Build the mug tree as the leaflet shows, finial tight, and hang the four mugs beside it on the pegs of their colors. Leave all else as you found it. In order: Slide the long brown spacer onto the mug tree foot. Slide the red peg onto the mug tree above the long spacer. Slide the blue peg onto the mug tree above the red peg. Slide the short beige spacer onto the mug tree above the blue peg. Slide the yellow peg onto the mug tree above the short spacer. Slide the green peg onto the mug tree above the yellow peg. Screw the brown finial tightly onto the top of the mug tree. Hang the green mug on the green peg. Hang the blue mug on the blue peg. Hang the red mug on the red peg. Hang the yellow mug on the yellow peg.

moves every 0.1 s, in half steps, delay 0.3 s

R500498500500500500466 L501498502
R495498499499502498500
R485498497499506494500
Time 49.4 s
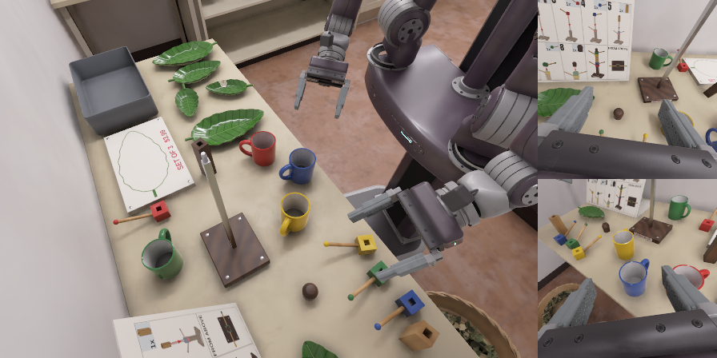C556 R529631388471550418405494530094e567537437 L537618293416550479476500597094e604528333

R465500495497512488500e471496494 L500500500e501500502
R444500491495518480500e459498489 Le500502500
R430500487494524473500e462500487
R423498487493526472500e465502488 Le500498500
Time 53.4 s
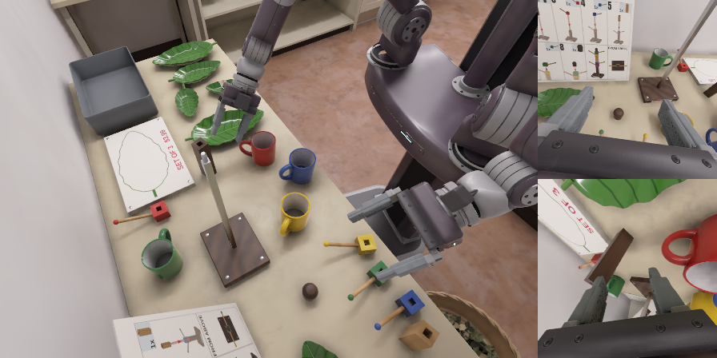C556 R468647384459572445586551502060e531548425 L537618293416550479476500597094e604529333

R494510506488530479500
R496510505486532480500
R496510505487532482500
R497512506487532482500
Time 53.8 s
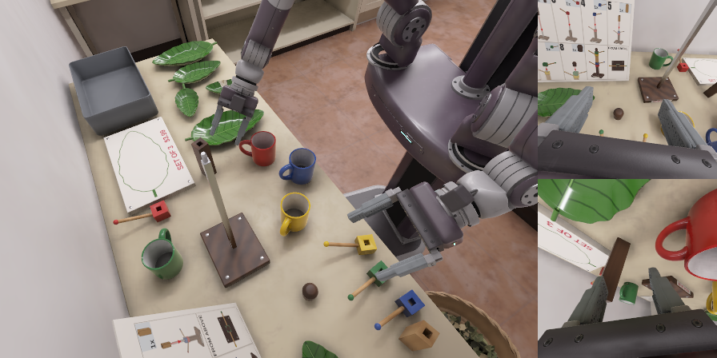C556 R467649385458574448591536478060e529549424 L537618293416550479476500597094e604529333

R494510506487532482500
R494510506487532482500
R496510505487530482500
R497510506487530482500
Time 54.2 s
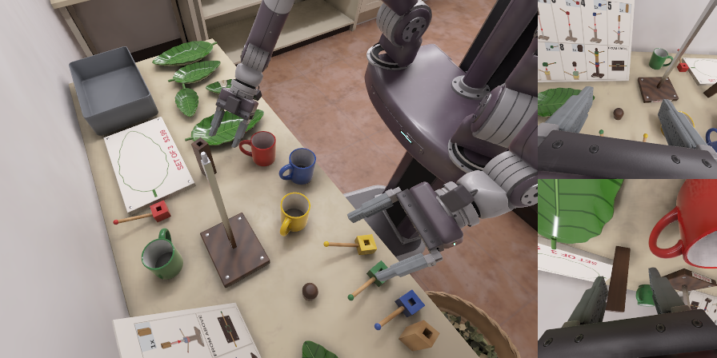C556 R466652386456575451586520453060e528551423 L537618293416550479476500597094e604529333

R496508505490524487500
R498506504495516491500
R501502502497510495500
R501498502
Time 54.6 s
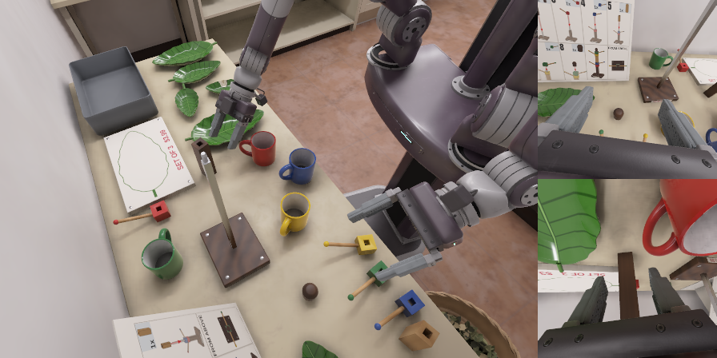C556 R464654386455576453575504434060e527552423 L537618293416550479476500597094e604529333

hold
hold
hold
hold
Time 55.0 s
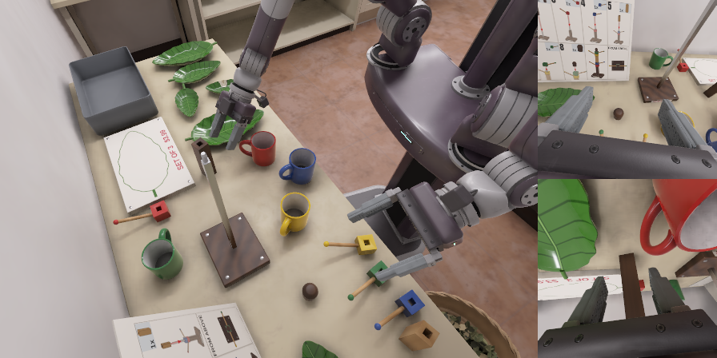C556 R464655387455577454571500430060e526553422 L537618293416550479476500597094e604529333

hold
R504498502
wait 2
R499498498
R486496487
R473498477
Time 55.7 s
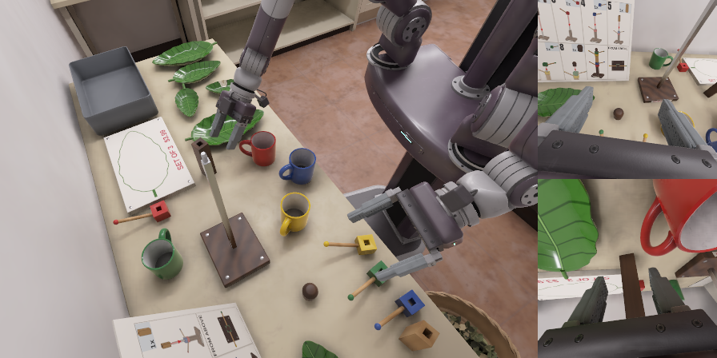C556 R464655387455577454571500430060e527552423 L537618293416550479476500597094e604529333

R477508476
R489522481
R489532481498500501500
R480540477
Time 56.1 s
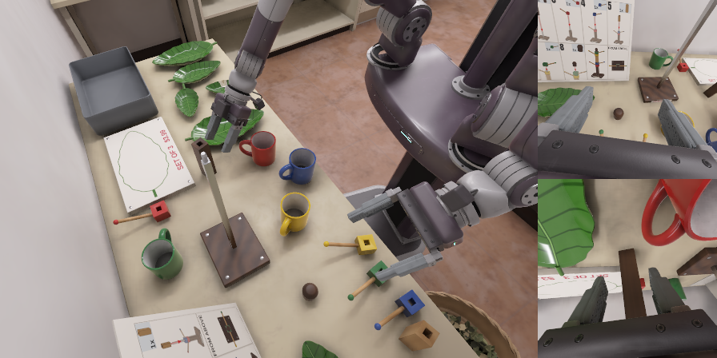C556 R460655384455577454571500430060e525554421 L537618293416550479476500597094e604529333

R479536480
R484528484
R490516490
R494508494
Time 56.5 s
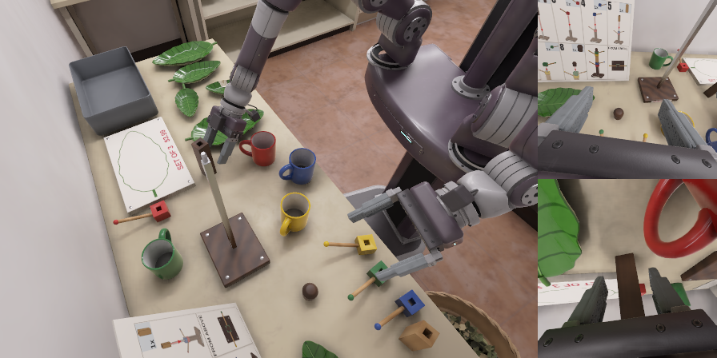C556 R457663379455576454572500430060e522561418 L537618293416550479476500597094e604529333

R499502498
hold
hold
hold
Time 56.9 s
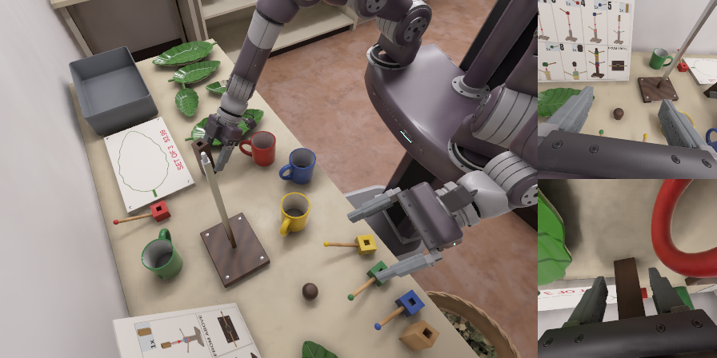C556 R455666377455576454571500430060e519566416 L537618293416550479476500597094e604529333

R501498502500500500460
R501498502500500500460
R501498502500500500460
R503498501500500500490
R503498501500500500490
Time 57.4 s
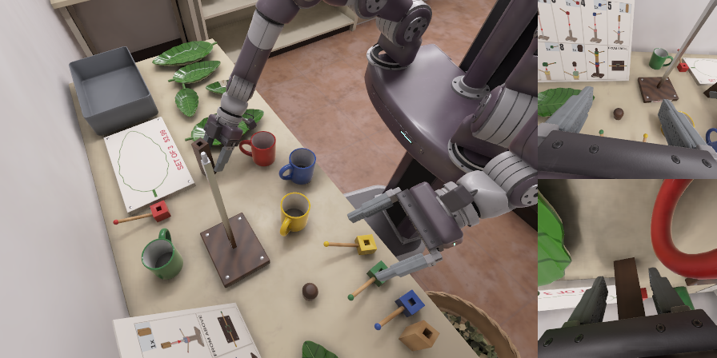C556 R455666377455576454571500430051e519566416 L537618293416550479476500597094e604529333

R503498501500500500490
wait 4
R501488502
R503476501
R509458495500496500500
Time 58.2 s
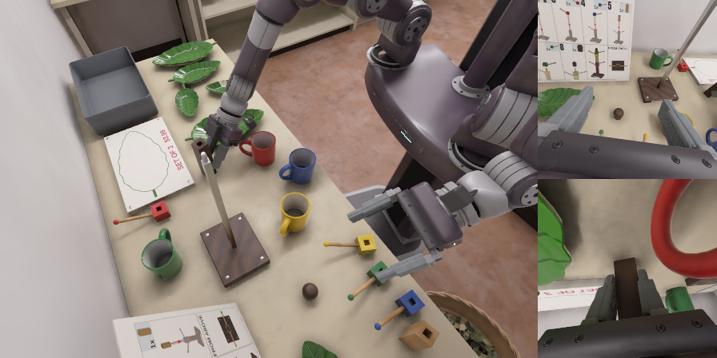C556 R455666377455577454571500430031e519566416 L537618293416550479476500597094e604529333

R518444487500492500500
R532432475500484500500
R546428464499478498500
R553430460499474498500
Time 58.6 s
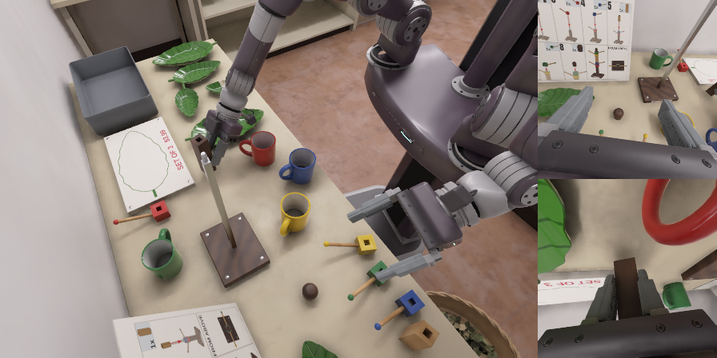C556 R455660376456577453573500431031e521563416 L537618293416550479476500597094e604529333

R550440462499474498500
R537456472500480500500
R524472481500488500500
R514486492
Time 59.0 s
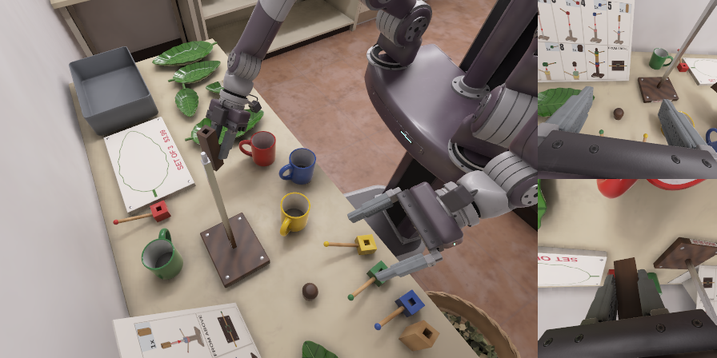C556 R465645368464577447583500445031e530550416 L537618293416550479476500597094e604529333

hold
hold
hold
R501494502 L501494502
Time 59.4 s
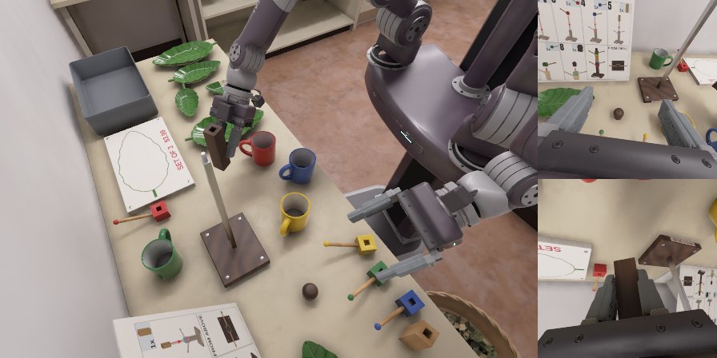C556 R468641365467577445586500449031e532547415 L537618293416550479476500597094e604529333

R501486502e499492503 L501486502e499486498
R501474502e498478501 L503474501e498474497
R501460502e498464501 L503460501e498462497
R504450502e499456503 L503450501e501454502
R501442502e504450502 L502442503e505450509
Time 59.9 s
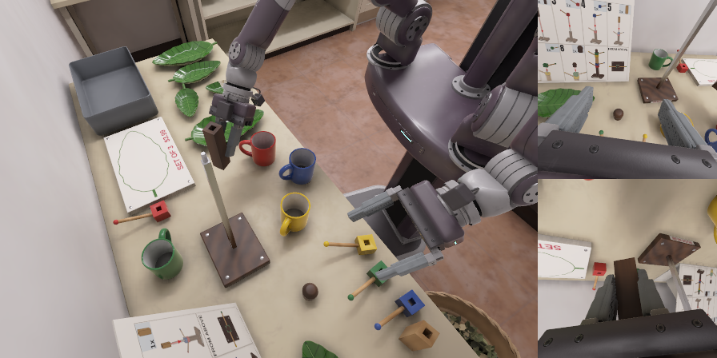C556 R468640365467577445586500449031e532547415 L537616293416550479476500597094e604528333

R501444502e501450502 L501442502e504450507
R501450502e498454501 L501450502e500454500
R503454501498498501500e498456501 L501456502e498456497
R503456501e498458501 L503458501e498456497
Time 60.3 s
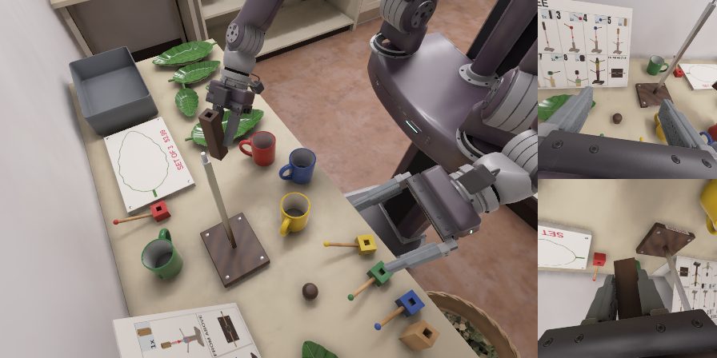C556 R468629365467577445586500449031e533538416 L537606293416550479476500597094e605518334

R501454502e498458501 L503454501e499456498
R501456502e500458500 L503454501e500458500
R501456502e500458500 L501456502e500458500
R503456501e500458500 L501456502e500458500
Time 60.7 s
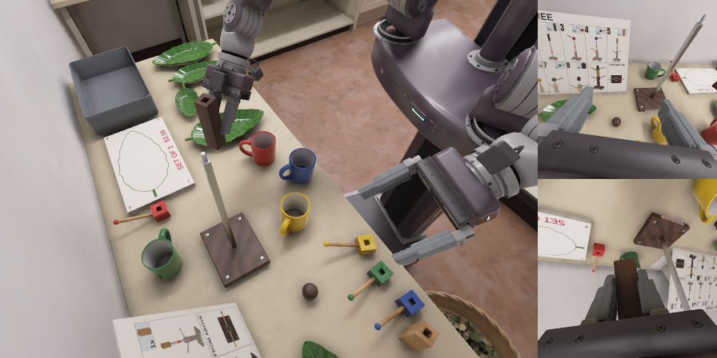C556 R468620365467576444586500450031e533528416 L537597293416550479476500597094e605509334

R501454502e500456500 L501456502e500458500
R501454502e500456500 L504456502e499456498
R502454503e500456500 L504454502e499456498
R503460501e499460498 L503460501e497458495
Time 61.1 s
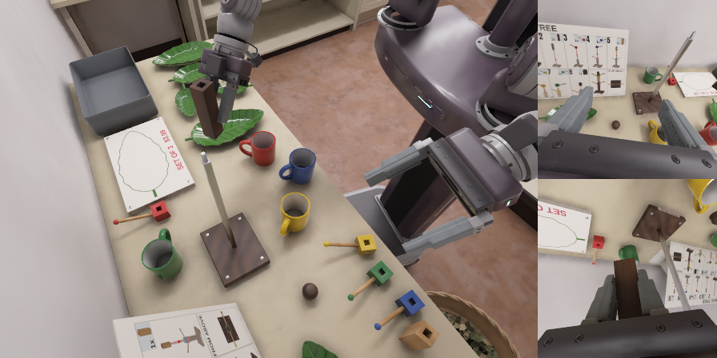C556 R468611365467576444586500450031e533519416 L537587293416550479476500597094e605500334

R503470501e494466497 L501470502e493464488
R503484501 L501484502e494480490
hold
hold
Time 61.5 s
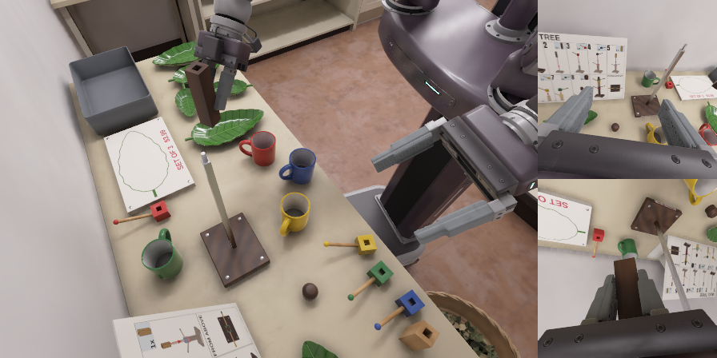C556 R468602365467576444586500450031e532510416 L537579293416550479476500597094e605491334

hold
hold
hold
R501496502 B502497503
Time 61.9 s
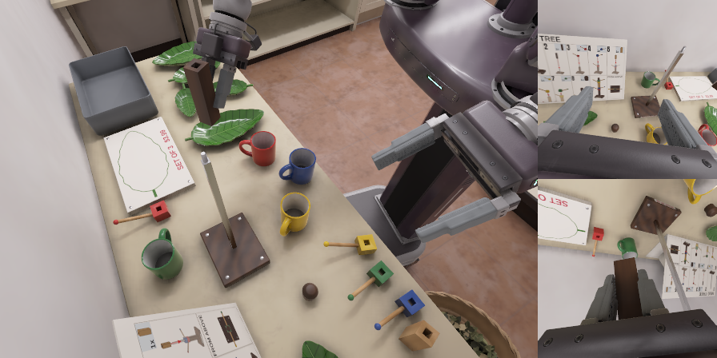C556 R468602365468576444586500450031e532508416 L537578293416550479476500597094e604488333

B507491513
B515481526
B522472538
B529464549
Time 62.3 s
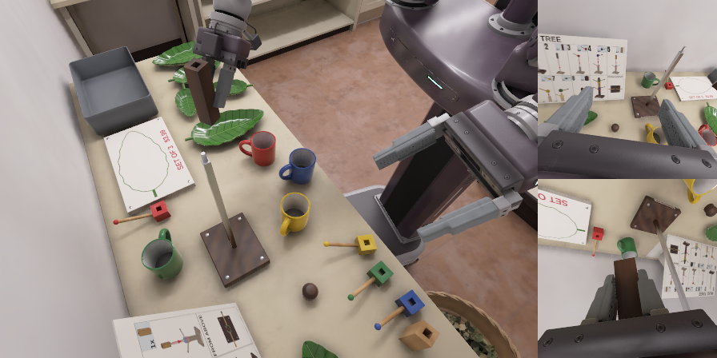C556 R468601365468576444587500450031e531508416 L537578293416550479475499597094e604488333

B535457559
B539452566
B542450570
B544448572
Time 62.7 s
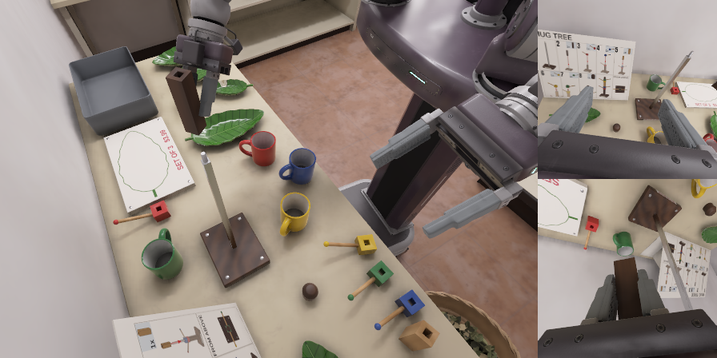C556 R458601355476576440593500463031e513508414 L537578294420550467462500592094e597488343

B544448572
B542450570
B538454564
B534459557
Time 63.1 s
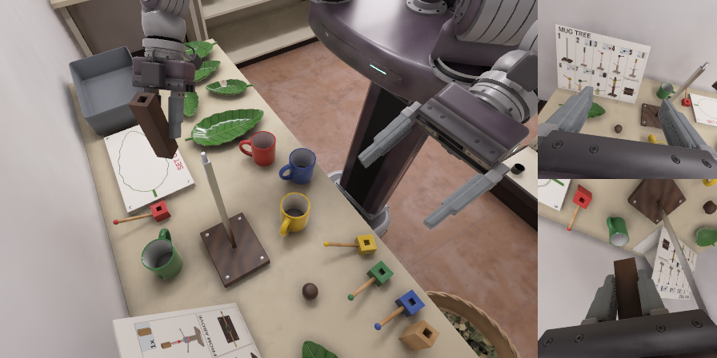C556 R446601338489576436599500483031e488508408 L536578295429550451443500583094e585488355

B527466547
B520474536
B513483524
B506493511
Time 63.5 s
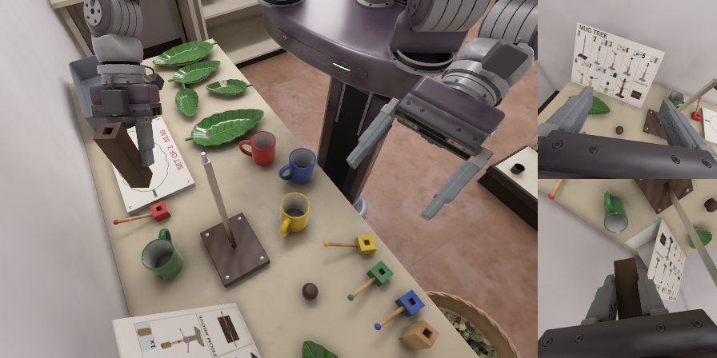C556 R439601325499576435600500498031e473507401 L534578296437550441432500573094e575488362

hold
hold
hold
hold
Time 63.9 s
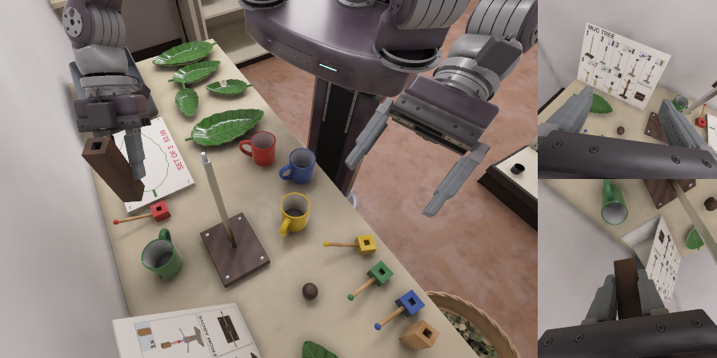C556 R438601319503576435600500504031e465507396 L535578296441550437427500569094e570488365

hold
hold
hold
hold
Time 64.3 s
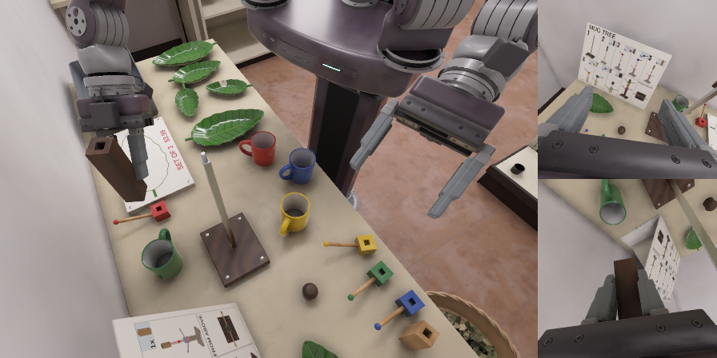C556 R439601319503576436600500504031e465507396 L536578295440550437427500569094e570488365

hold
hold
R508486502500498500500
R517470502500494500500
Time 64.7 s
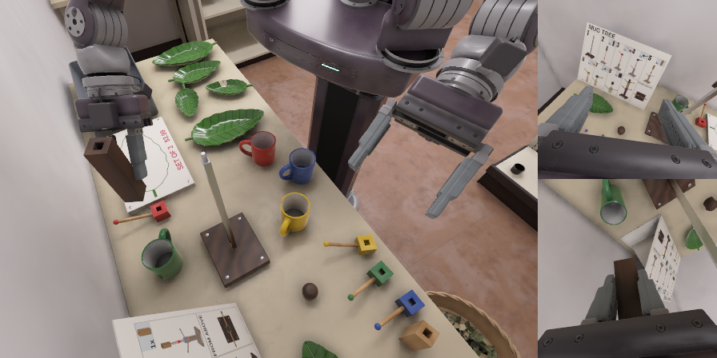C556 R438601319503576435600500504031e465507396 L535578295440550437427500569094e570488365

R533444501500488500500
R549424501500482500500
R558412501500478500500
R560410500499476498500
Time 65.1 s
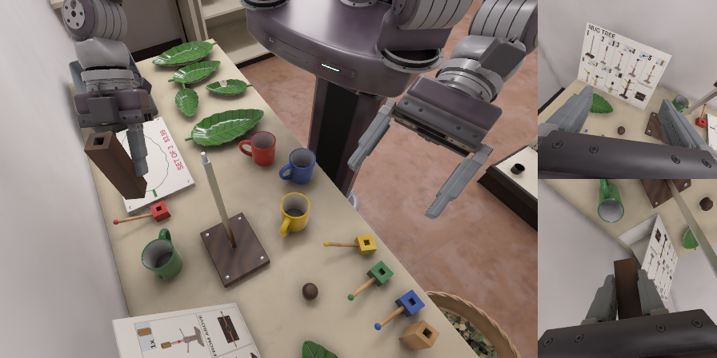C556 R441597319504576436600500507031e466506397 L535578295441550437427500569094e570488365

R564418500501474497500
R570428497502470499500
R573446495500468500500
R572462493499468498500
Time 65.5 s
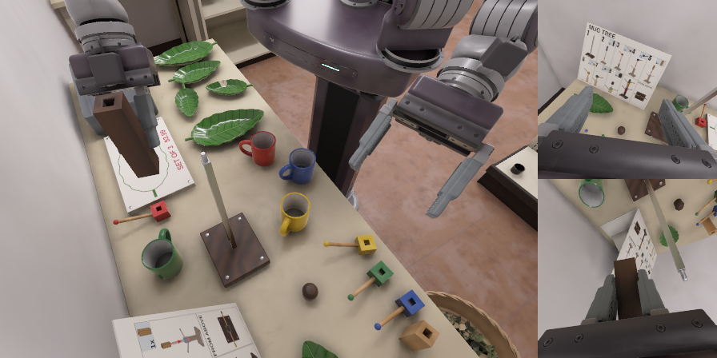C556 R452580318514576437598500522031e473497403 L535578295440550437427500569094e570488365

R557476495499474498500
R538486498499484498500
R519492501500492500500
R506496503
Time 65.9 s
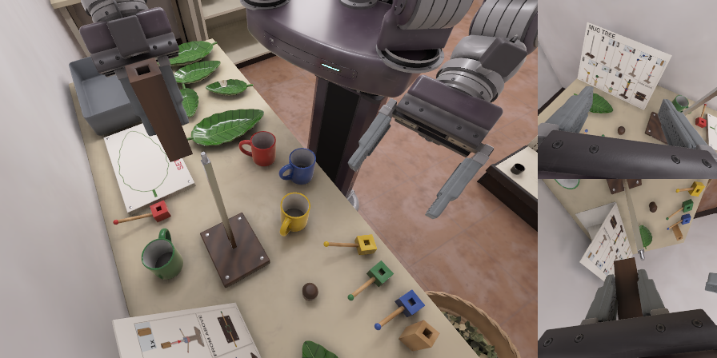C556 R467570317527577442591500542031e479494405 L535578295441550437427500569094e570488365

hold
hold
R503500505
R507504505
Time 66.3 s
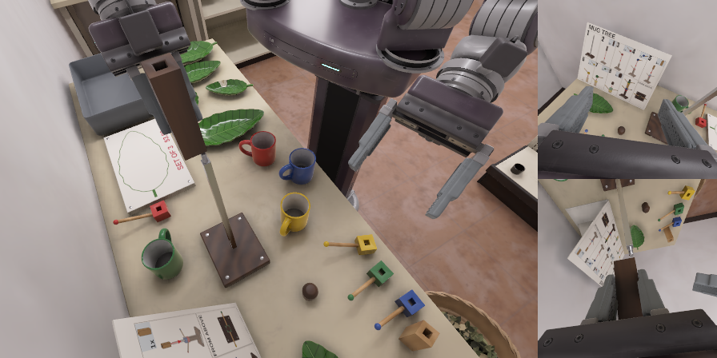C556 R470569316530577444588500547031e480494404 L535578295441550437427500569094e570488365

R513510506497502499500
R516516507
R513518506
R505518504
R500520504
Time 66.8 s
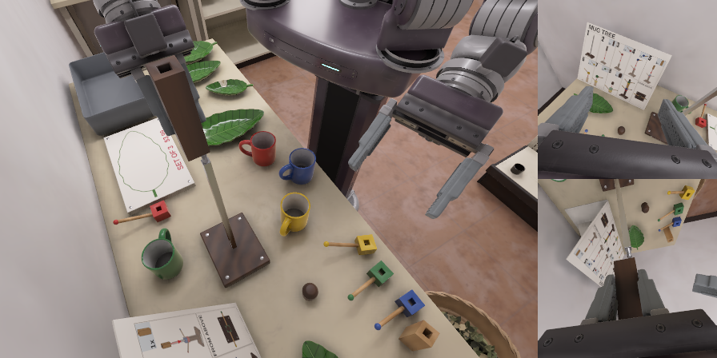C556 R472570317530576443588500547031e480494405 L535578295441550437427500569094e570488365

R500520504
R500518504
R501516502
R501512502499500503500
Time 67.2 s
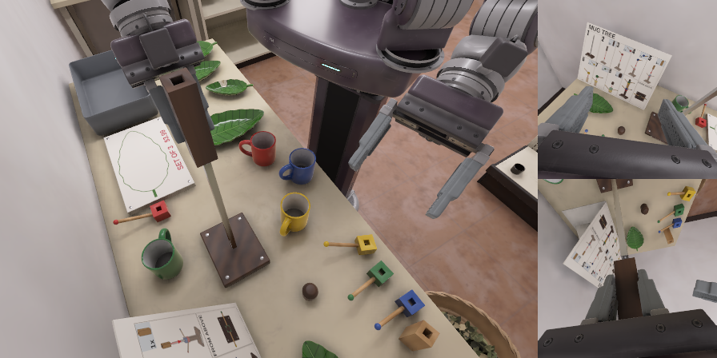C556 R473575317530576443589500547031e480495403 L535578295441550437427500569094e570488365

R501506502
R500500504
hold
hold
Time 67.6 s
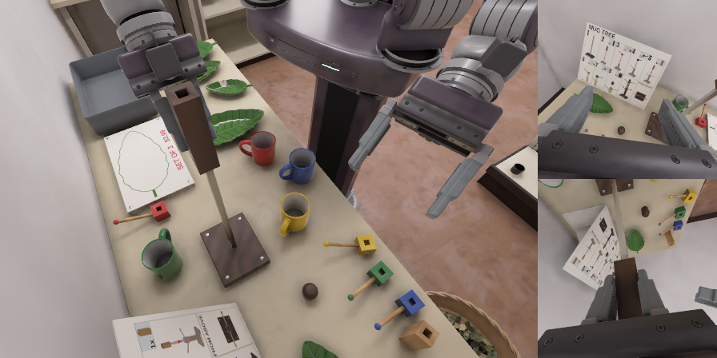C556 R473579317530576443589501547031e480496402 L535578295441550437427500569094e570488365

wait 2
R501506502
R501518502
R500534504
R500548504
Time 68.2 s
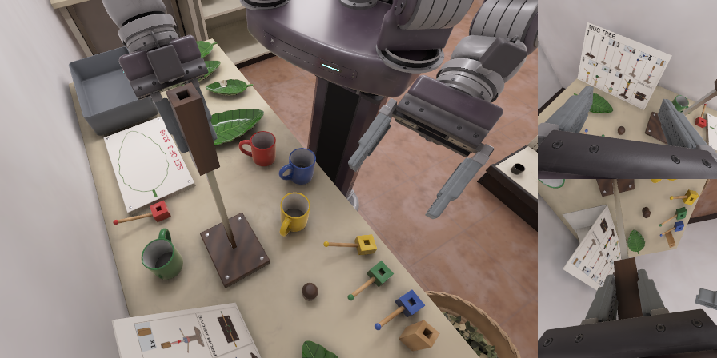C556 R473579317529576443589501547031e480496402 L535578295441550437427500569094e570488365

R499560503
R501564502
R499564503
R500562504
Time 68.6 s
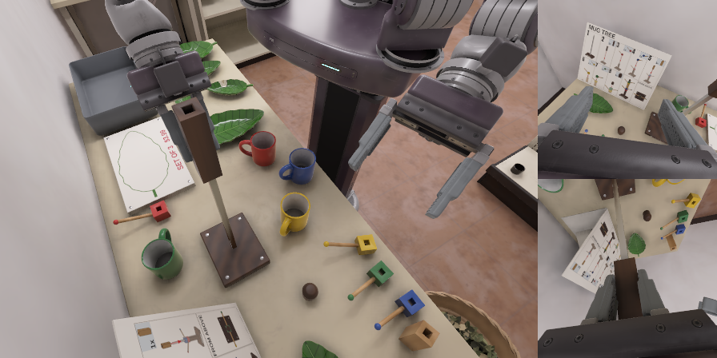C556 R473586317529576443588501547031e478498399 L535578295441550437427500569094e570488365

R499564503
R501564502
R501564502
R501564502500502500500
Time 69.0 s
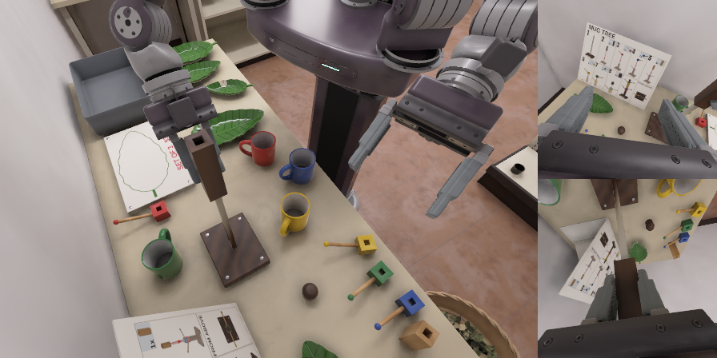C556 R473600317529577443588501547031e476505392 L535578295441550437427500569094e570488365

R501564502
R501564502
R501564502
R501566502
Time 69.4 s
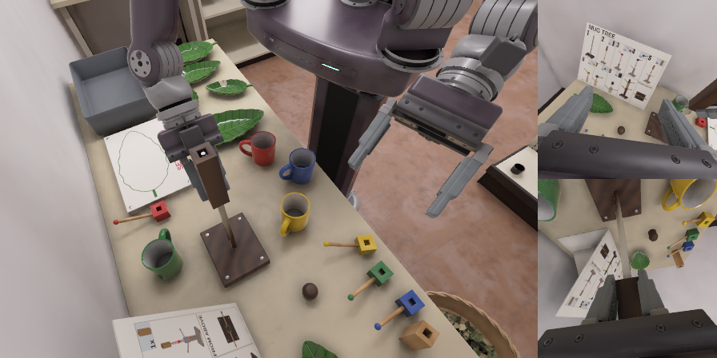C556 R473614317530576443588501547031e473514386 L535578296441550437427500569094e570488365

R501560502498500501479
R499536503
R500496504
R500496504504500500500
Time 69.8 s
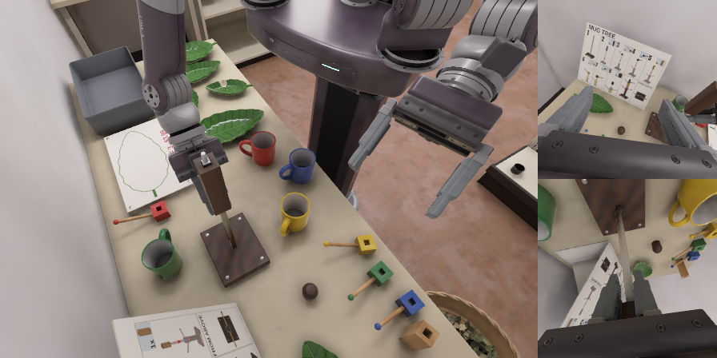C556 R474630317530576443588500547019e470526380 L535578295441550437427500569094e570488365

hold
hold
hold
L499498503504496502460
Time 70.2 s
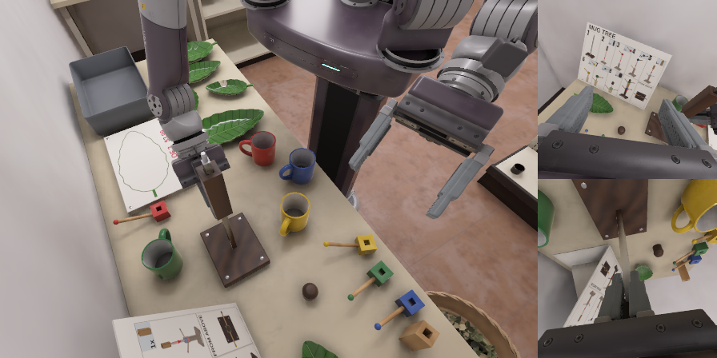C556 R474631316530576442588501547012e470526380 L535578295441550437427499569094e570488365

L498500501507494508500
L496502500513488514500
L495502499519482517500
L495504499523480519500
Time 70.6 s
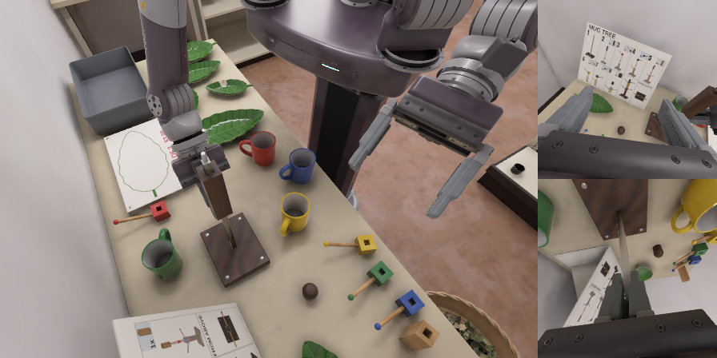C556 R474631316530576443588501547012e470526380 L535578295441551437427498568082e570488365

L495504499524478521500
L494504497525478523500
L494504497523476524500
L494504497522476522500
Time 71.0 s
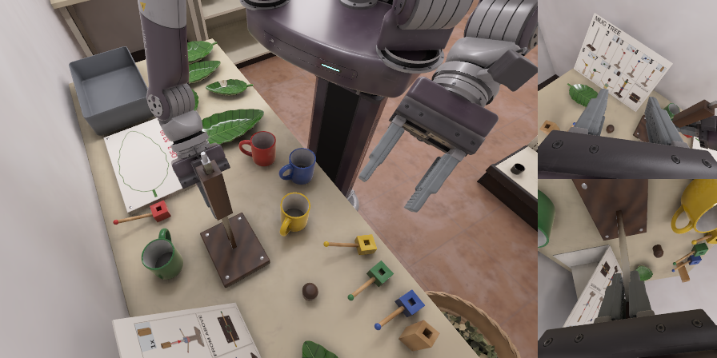C556 R474631316530576443588501547012e470526380 L534579294442552437420479556054e569488364

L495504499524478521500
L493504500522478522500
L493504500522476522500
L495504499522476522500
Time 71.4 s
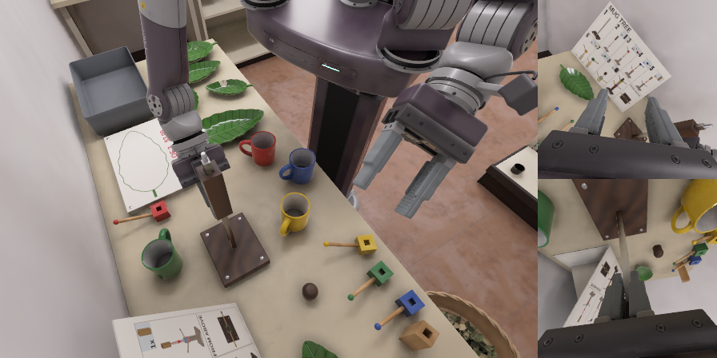C556 R474631316530576443588501547012e470526380 L533580293444554437417460539054e568488362

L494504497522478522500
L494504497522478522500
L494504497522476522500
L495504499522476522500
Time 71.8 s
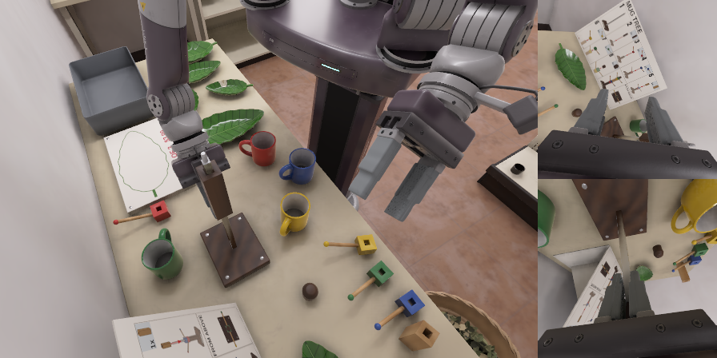C556 R474631316530576443588501547012e470526380 L531582292446556437420442516054e567488361

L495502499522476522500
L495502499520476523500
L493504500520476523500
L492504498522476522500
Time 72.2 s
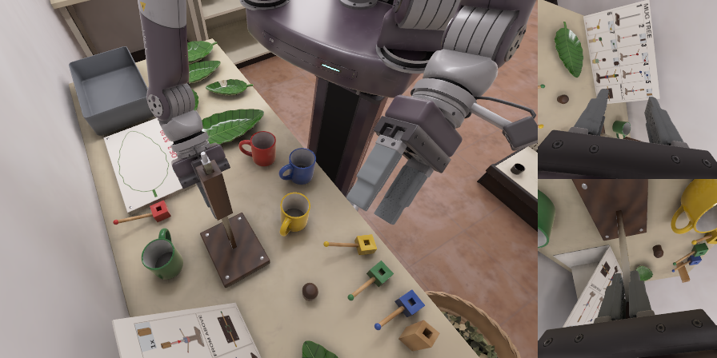C556 R474631316530576443588501547012e470526380 L530583291448558437430429493054e566488359

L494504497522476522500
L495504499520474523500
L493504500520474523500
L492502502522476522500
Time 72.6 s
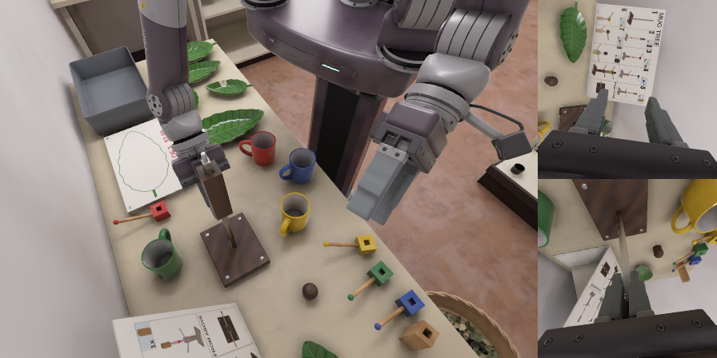C556 R474631316530577443588501547012e470526380 L529584289450559437446422469054e565488357

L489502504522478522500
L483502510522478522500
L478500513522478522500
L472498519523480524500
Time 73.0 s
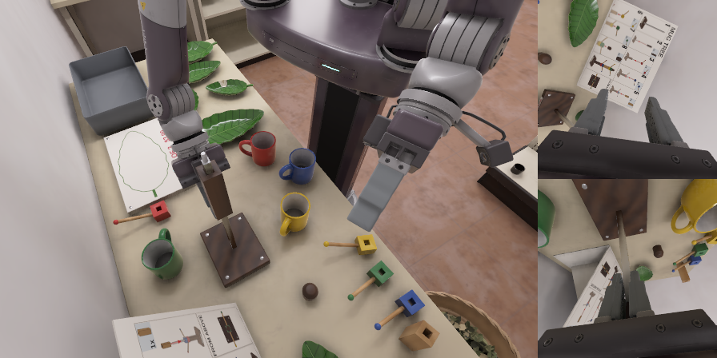C556 R474631316530577443588501547012e470526380 L527586289452561438466421449054e563488356

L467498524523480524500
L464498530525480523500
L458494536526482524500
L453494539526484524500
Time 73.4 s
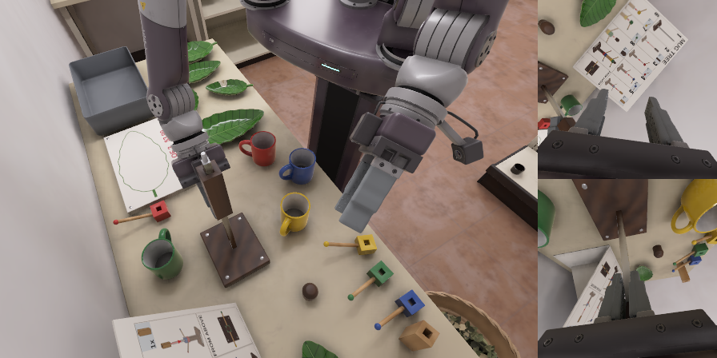C556 R474631316530577443588501547012e470526380 L522586291451564441492429430054e561488357

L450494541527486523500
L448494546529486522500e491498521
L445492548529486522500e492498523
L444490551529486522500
